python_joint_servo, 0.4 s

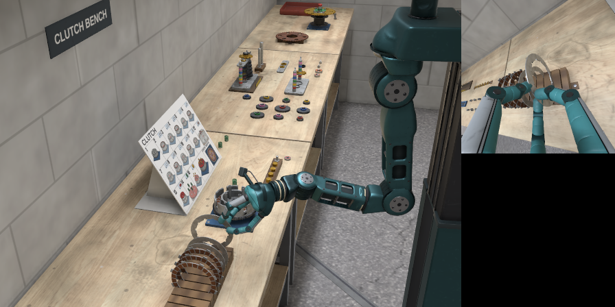R joints -4 -14 118 70 -28 98, 500 107 1005, 78 25 -58, -42 -48 -77, 13, tips 0 -21 153, 2 1 144, -18 10 153. Torso joints 760. Base. Camera 304 1362 1905, 13 -87 -47, -99 -13 -2
arm.servo_j([-0.070, -0.252, 2.062, 1.222, -0.488, 1.714])
arm.gripper.move(0.013)
arm.move_thumb(0.000, -0.021, 0.153)
arm.move_index(0.002, 0.001, 0.144)
arm.move_middle(-0.018, 0.010, 0.153)
torso.move(0.760)
base.move(0.000, 0.000, 0.000)

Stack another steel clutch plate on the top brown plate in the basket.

arm.servo_j([-0.014, -0.257, 2.195, 0.870, -0.674, 1.799])
arm.gripper.move(0.015)
arm.move_thumb(0.000, -0.019, 0.152)
arm.move_index(-0.010, -0.005, 0.135)
arm.move_middle(-0.017, 0.009, 0.152)
